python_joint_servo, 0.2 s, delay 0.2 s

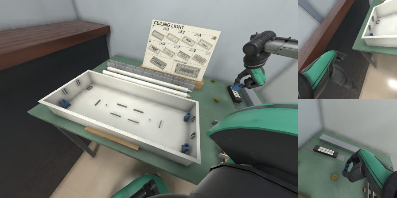R joints 66 124 -62 110 74 -95 141, 243 -674 159, 25 -19 -95, -81 -58 -10, 9, tips 15 31 124, 15 65 125, 6 45 63, -11 43 55, -22 41 51. L joints 30 45 3 132 46 -105 27, 461 285 141, 0 0 -100, -100 0 0, 96, tips 15 12 123, 21 -106 124, 4 -106 125, -13 -107 122, -28 -104 102. Torso joints 198. Base. Head -32 37. Camera 152 -46 426, 56 -42 -72, -52 -85 10
right.servo_j([1.158, 2.156, -1.077, 1.915, 1.287, -1.662, 2.466])
right.gripper.move(0.009)
right.move_thumb(0.015, 0.031, 0.124)
right.move_index(0.015, 0.065, 0.125)
right.move_middle(0.006, 0.045, 0.063)
right.move_ring(-0.011, 0.043, 0.055)
right.move_little(-0.022, 0.041, 0.051)
left.servo_j([0.518, 0.790, 0.056, 2.305, 0.796, -1.825, 0.479])
left.gripper.move(0.096)
left.move_thumb(0.015, 0.012, 0.123)
left.move_index(0.021, -0.106, 0.124)
left.move_middle(0.004, -0.106, 0.125)
left.move_ring(-0.013, -0.107, 0.122)
left.move_little(-0.028, -0.104, 0.102)
torso.move(0.198)
base.move(0.000, 0.000, 0.000)
head.move(-0.553, 0.647)

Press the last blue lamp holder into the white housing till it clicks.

right.servo_j([1.172, 2.040, -0.993, 2.014, 1.226, -1.637, 2.379])
right.gripper.move(0.000)
right.move_thumb(0.019, 0.065, 0.108)
right.move_index(0.022, 0.029, 0.107)
right.move_ring(-0.011, 0.044, 0.055)
left.servo_j([0.516, 0.790, 0.057, 2.305, 0.796, -1.824, 0.479])
head.move(-0.551, 0.648)
